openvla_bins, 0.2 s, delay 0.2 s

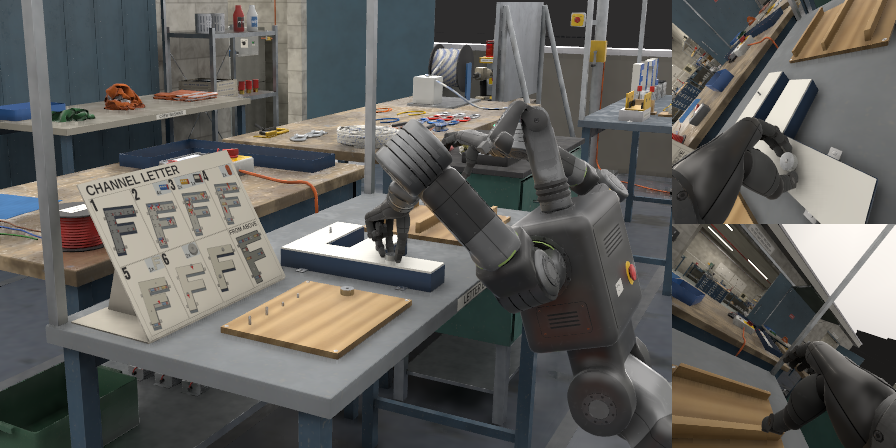R 297 -155 2186, -42 61 66, -50 -77 39, 86, tips 15 -4 124, 21 98 125, 4 97 125, -13 98 122, -27 94 107. L 118 62 1805, -1 96 27, 44 24 -86, 29, tips 16 -24 124, 25 -67 125, 6 -69 125, -10 -43 55, -22 -42 51. Base. Camera 566, 1 -97 -25

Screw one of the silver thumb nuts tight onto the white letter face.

128 128 128 128 128 128 229 128 128 128 128 128 128 128 128 128 128 128 128 128 128 128 128 128 128 129 46 107 79 128 128 128 128 128 128 128 128 128 128 128 128 128 128 128 128 128 128
